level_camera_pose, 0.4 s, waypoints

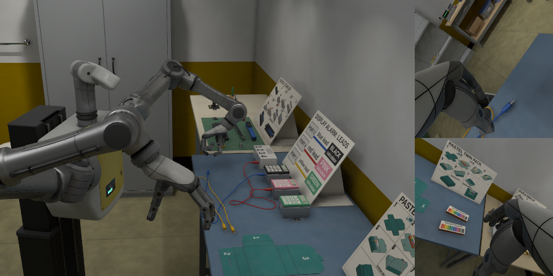R -52 507 844, 0 100 0, 99 0 -15, 104, tips 9 -10 133, 25 112 135, 6 113 135, -11 113 131. L 27 795 1841, -4 97 -23, 99 0 -16, 9, tips 17 -33 122, 18 -69 123, 7 -47 80, -11 -43 71. Base. Camera 886, 1 36 93, 100 -1 0
R487627461500600500599500485104t500500500i500500500m500500500r500500500 L507699710496597477599500484009t500500500i500500500m500500500r500500500 B500500500

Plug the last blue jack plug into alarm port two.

L504715708498597476600500493010t500499500i500501500
